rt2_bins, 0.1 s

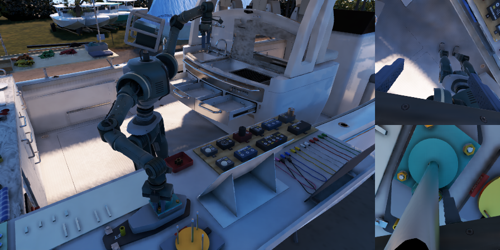R 374 -659 92, 0 0 -100, 99 10 0, 18. L 312 276 536, 0 0 -100, 0 -100 0, 110. Base. Camera 689 -1257 865, -27 82 -51, 95 31 0

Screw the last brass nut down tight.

0 128 128 128 128 128 157 233 128 128 128 128 128 128 0 128 128 128
